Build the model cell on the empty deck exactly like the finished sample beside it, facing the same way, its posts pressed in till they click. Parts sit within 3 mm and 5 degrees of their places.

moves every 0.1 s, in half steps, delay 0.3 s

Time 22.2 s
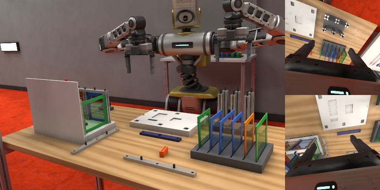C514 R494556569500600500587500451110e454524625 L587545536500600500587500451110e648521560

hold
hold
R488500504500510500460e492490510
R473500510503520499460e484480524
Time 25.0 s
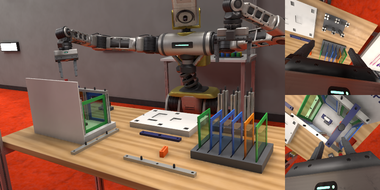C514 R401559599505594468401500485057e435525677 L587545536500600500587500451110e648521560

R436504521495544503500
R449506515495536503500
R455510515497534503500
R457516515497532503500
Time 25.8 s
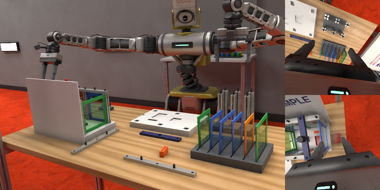C514 R373563607479591464414500551057e435527677 L587545536500600500587500451110e648521560

R500564500
R500564500
R500562500
R500562500
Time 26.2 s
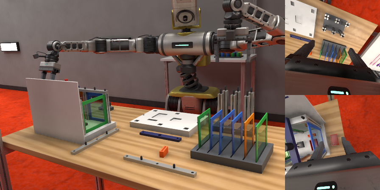C514 R371576608477591465417500556057e435532678 L587545536500600500587500451110e648521560

R503562499
R503562499
R500562500
R499562502
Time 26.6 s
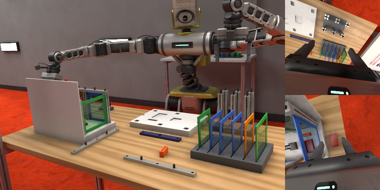C514 R371591608477591465417500556057e435536678 L587545536500600500587500451110e648521560

R500556500
R500546500
R500526500
R500508500
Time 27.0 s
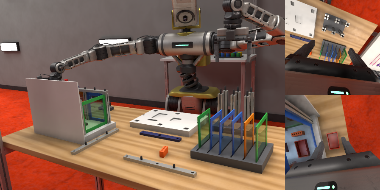C514 R371604608477591465417500556057e435541676 L587545536500600500587500451110e648521560

hold
hold
R500514500500504500500
R499528497
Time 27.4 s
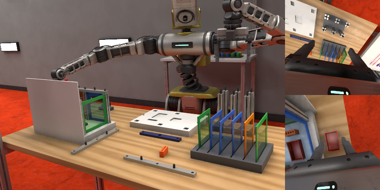C514 R371609608477591465417500556057e435542675 L587545536500600500587500451110e648521560

R499530496500504500500
R501524498
R500520500
R500518500
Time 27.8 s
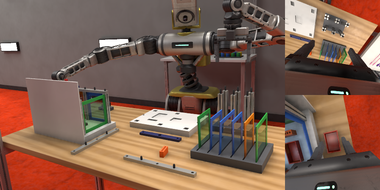C514 R371614608476591465418500558057e435544673 L587545536500600500587500451110e648521560

R500512500
hold
hold
R500500500500500500460
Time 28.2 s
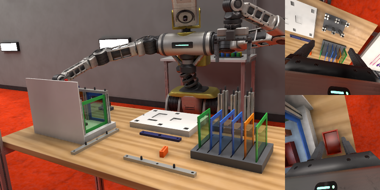C514 R371618608476591465419500558057e436546672 L587545536500600500587500451110e648521560

R500500500500500500460
R500500500500500500490
R500500500500500500490
R500500500500500500490
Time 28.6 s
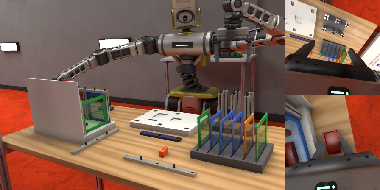C514 R371618608476591465419500558049e436546672 L587545536500600500587500451110e648521560

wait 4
R500476500e497482508
R500450500
R500420500
R500398500
R500384500
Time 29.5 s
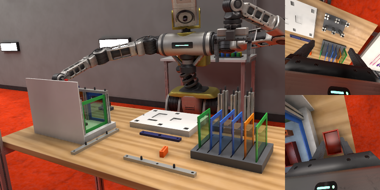C514 R371612608476591465419500558049e435543674 L587545536500600500587500451110e648522559

R500378500
R503376499
R506382500
R517400499
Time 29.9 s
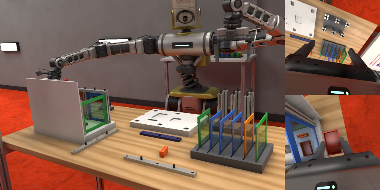C514 R371587608476591465419500558049e435534678 L587545536500600500587500451110e648522559

R527420494
R536438493
R544450494
R562460491500500500500
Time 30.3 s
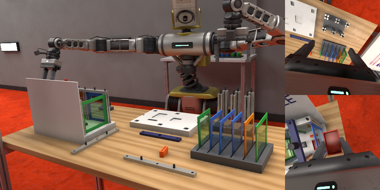C514 R374565607476591465419500558049e435528679 L587545536500600500587500451110e648522559

R575472489e505488529
R573486489e503492522
R566496490
R575504489
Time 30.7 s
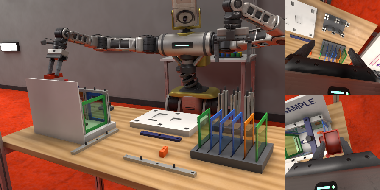C514 R388556605475590466419500558049e436526685 L587545536500600500587500451110e648522559

R589504487
R583504490
R573508490501498498500
R573512490
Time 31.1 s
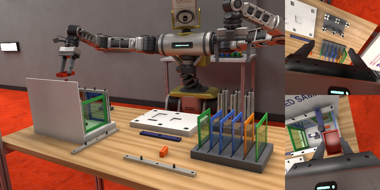C514 R405555603475590466419500558049e436526689 L587545536500600500587500451110e648522559

R577512490
R580514488
R578516488
R571516488500498500500
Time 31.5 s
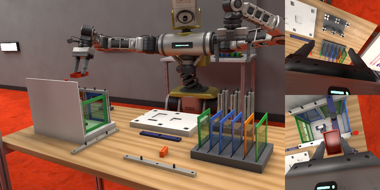C514 R422557601476591466418500558049e436527690 L587545536500600500587500451110e648522559

R569518489
R582528489e497490478
R599538487
R609548483
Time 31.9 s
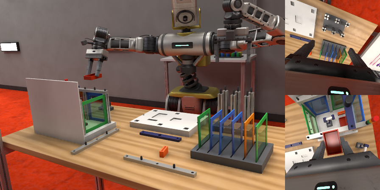C514 R438561599475591465418500557049e436527687 L587545536500600500587500451110e648522559

R611556484
R610558486
R610558486
R609558483e516506389
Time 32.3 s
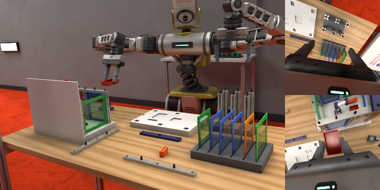C514 R461572596475591465418499557049e435526675 L587545536500600500587500451110e648521560

R609558483501498498500
R610558486
R607558487
R599556487
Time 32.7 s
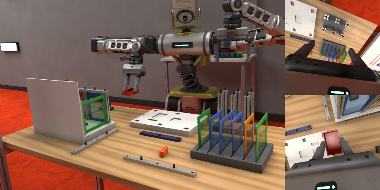C514 R486585592476591465417500557049e438528651 L587545536500600500587500451110e648521559

R586554488
R564552492e552536439
R542550495e535530463
R520548496498498499500e520528484
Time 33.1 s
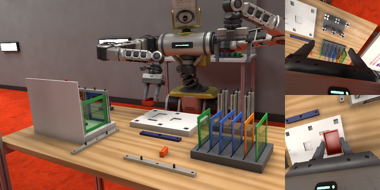C514 R507597590476591466417500556049e451537627 L587545536500600500587500451110e648521559

R506542500
R502524501
R500508500
hold
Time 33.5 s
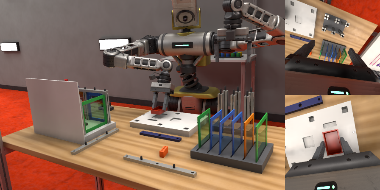C514 R513608589476590465417500556049e457544622 L587545536500600500587500451110e648522559

hold
R498502499
R498504499
R500508500
R500510500
R500510500
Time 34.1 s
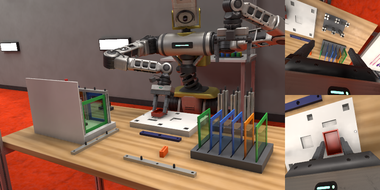C514 R513609589477591465417500556049e457545622 L587545536500600500587500451110e648522560

R499512502
R501514503
R500500500503500499500
hold
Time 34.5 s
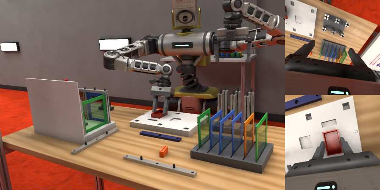C514 R513611589476590464417500556049e457546622 L587545536500600500587500451110e648521559

hold
hold
hold
hold
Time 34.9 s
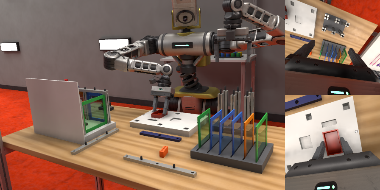C514 R513611589476590464417500556049e457546622 L587545536500600500587500451110e648522559

R501500503
R503500503
R503502503
R501506503
R501510503
R501510503
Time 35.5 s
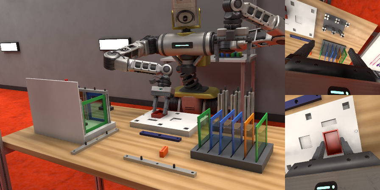C514 R513611589476590464417500556049e457546622 L587545536500600500587500451110e648522559

R501510503503500499500
R500500500500500500500
R500500500500500500500
hold
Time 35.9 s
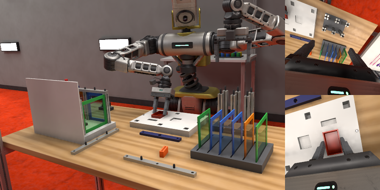C514 R513612589476590464417500556049e457547622 L587545536500600500587500451110e648521559

hold
hold
hold
R501500503500500500514
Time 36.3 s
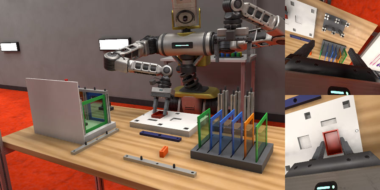C514 R513612589476590465417500556049e457547622 L587545536500600500587500451110e648522559

R501500503500500500508
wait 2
R500492500 L494504498500500500460
R500474500 L480512489497500501460e489494494
R491454501503500499500 L461524479494498504460e482492490
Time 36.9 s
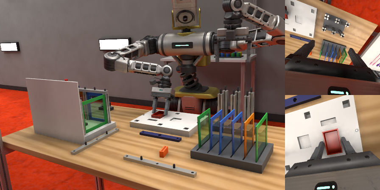C514 R513612590476590465417500556057e457547622 L587545536500600500587500451110e648522560

R472436510505500497500 L439536467490496505460e466496480
R449428521506500496500 L421548459487496506463e454500474
R424430532508500494500 L408556453487496506500
R410432537511500493500 L403558449487494508500
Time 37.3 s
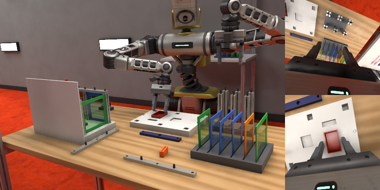C514 R512605590477591466417500556057e454541625 L581549533498600497588500452054e644521557

R405436540513500492500 L401558448484494510500
R405436540513500492500 L403558449484496510500
R405436540513500492500 L403560449485496508500
R403436539513502492500 L401560448485494508500
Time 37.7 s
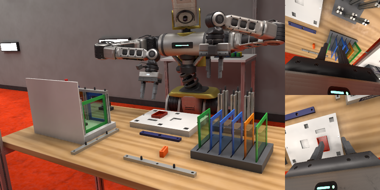C514 R495589597482594472417500556057e439531648 L561561522494599487590500456032e629523550

R402436541513502494500 L403562449485494508500
R404436542513500494500 L409564451485496508500
R405436540513500494500 L418562456485496508500
R403436539513500492500e508490553 L430556462487496506500
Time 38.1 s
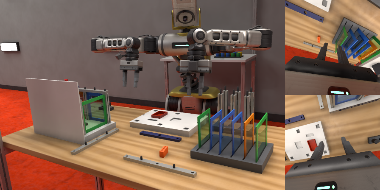C514 R473575606488597481417500556057e435527675 L540574510490597476591500459032e611528546

R402434541513500492500 L446546472490498505500
R405436540513500494500 L457540477492498504500
R412442538513500494500 L459546476492498504500
R422448533510500495500 L458554475492498504500
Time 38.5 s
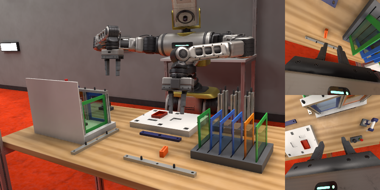C514 R452560615494599490417501556057e436525688 L523587501486593467592500462032e596534546

R442462523509500497500 L464556482493498502500
R461474515e503480499 L477552488
R481488506504500501500 L489550494497500501500
L497540497
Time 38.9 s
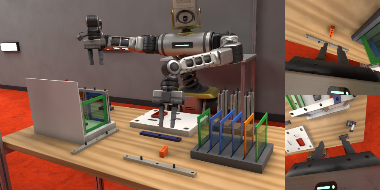C514 R433547623500600498417501556057e436524688 L514598496485591462593500463032e585540549

L500522500
hold
hold
hold
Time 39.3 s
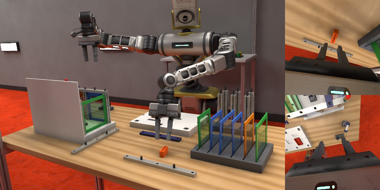C514 R430545624500600500417500556057e437522689 L512608495485591460593500463032e583544550

L501518498500504500500
L501536496500508500500
L501544496
L501538498500504500500
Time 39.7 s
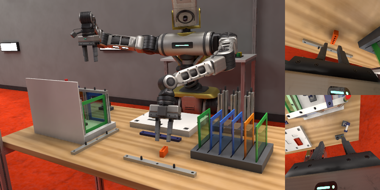C514 R430545624500600500417500556057e437522688 L512608495484590460593500463032e583545550

L500524500
hold
hold
L502500501500500500468
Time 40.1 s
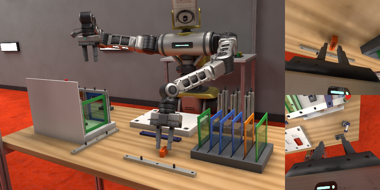C514 R430545624500600500417500556057e437522688 L512617494483591461591500459032e581549552

hold
hold
hold
hold
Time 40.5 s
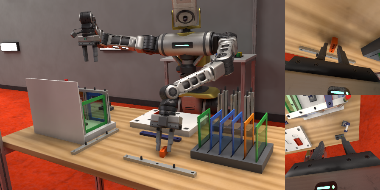C514 R430545624500600500417500556057e437522688 L512617494483591461591500459016e582549552

hold
L499478504500498500500
L498458512500494500500
L497456535500482500500
L494466561500468500500
L492474588500454500500
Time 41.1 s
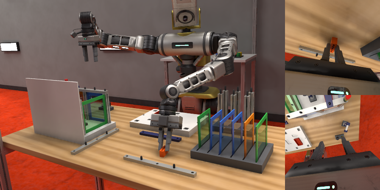C514 R430545624500600500417500556057e437522688 L512614495483591461592500460016e583547551

L492482607502446501500
L490484619503440499500
L490484625501436498500
L489484629501436498500
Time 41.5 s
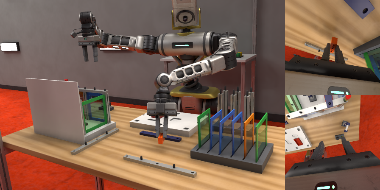C514 R430545624500600500417500556057e437522688 L511607511494590458599500487016e582543550

L491486630501436498500e438514534
L491486630500436500500e437512538
L489486629502438501500e436486540
L488486618502442501500e438466541
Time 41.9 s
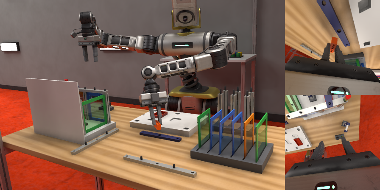C514 R430545624500600500417500556057e437522688 L508603538514590460594500534016e570543556

L490490606501448498500e446462541
L492508582501460498500e458480537
L494524557502472501500e475504525
L498538531502484501500
